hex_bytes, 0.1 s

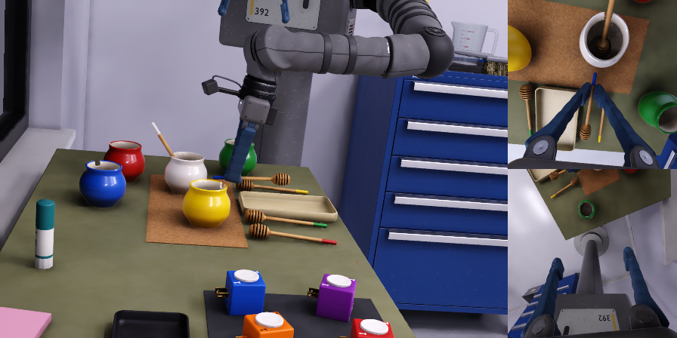R 13 119 1649, 0 100 1, -99 0 11, 124. L 4 408 1385, -18 98 -1, -8 0 100, 6. Camera 452, 3 27 96, 99 -11 0

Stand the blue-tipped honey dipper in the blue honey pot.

8008008008008008000008E97E47247F9894857F23
